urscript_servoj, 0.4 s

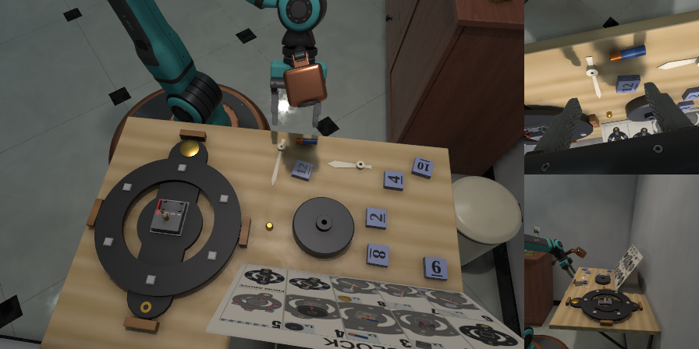R joints 51 -24 131 -35 63 80, 217 -372 79, -26 -49 -83, 88 -47 0, 76. Base. Camera -25 -801 741, 16 44 -88, 92 -40 -3
servoj([0.8866, -0.4164, 2.2825, -0.6058, 1.1075, 1.4031])
rq_move(79)
set_base([0.000, 0.000, 0.0000])

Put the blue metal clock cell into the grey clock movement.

servoj([0.8192, -0.3660, 2.2795, -0.6098, 1.1014, 1.4787])
set_base([0.000, 0.000, 0.0006])
